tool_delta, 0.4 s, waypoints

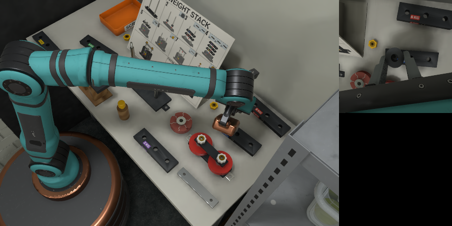R 211 866 549, 17 93 32, 89 -1 -46, 33. Camera 1001, 0 85 52, 100 0 0

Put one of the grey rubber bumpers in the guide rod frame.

R519353426509499481494
